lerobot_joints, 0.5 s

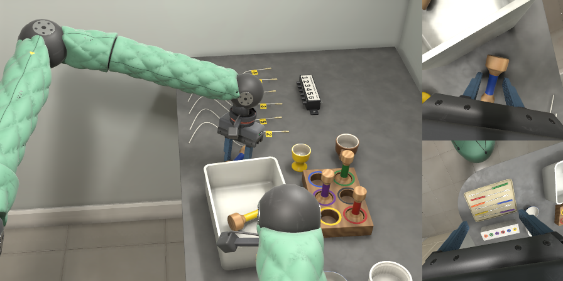R joints 109 21 -85 105 -70 96 -94, 635 93 299, 0 0 -100, 0 100 0, 110. L joints -16 101 2 98 109 -79 63, 604 711 23, -10 -16 -98, -84 55 0, 46. Torso joints 520. Camera 527 -444 1131, 1 74 -67, 100 -2 -1
{"right_j1.pos": 109.4, "right_j2.pos": 21.2, "right_j3.pos": -85.1, "right_j4.pos": 105.4, "right_j5.pos": -69.6, "right_j6.pos": 96.2, "right_j7.pos": -94.0, "right_grip.pos": 100, "left_j1.pos": -15.6, "left_j2.pos": 100.9, "left_j3.pos": 2.0, "left_j4.pos": 97.8, "left_j5.pos": 108.7, "left_j6.pos": -79.4, "left_j7.pos": 63.0, "left_grip.pos": 41, "t1.pos": 519.9}

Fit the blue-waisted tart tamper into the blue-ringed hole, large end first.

{"right_j1.pos": 109.4, "right_j2.pos": 21.3, "right_j3.pos": -85.1, "right_j4.pos": 105.5, "right_j5.pos": -69.6, "right_j6.pos": 96.2, "right_j7.pos": -93.9, "right_grip.pos": 100, "left_j1.pos": -34.2, "left_j2.pos": 105.5, "left_j3.pos": 13.1, "left_j4.pos": 86.1, "left_j5.pos": 130.9, "left_j6.pos": -87.9, "left_j7.pos": 51.3, "left_grip.pos": 41, "t1.pos": 519.9}
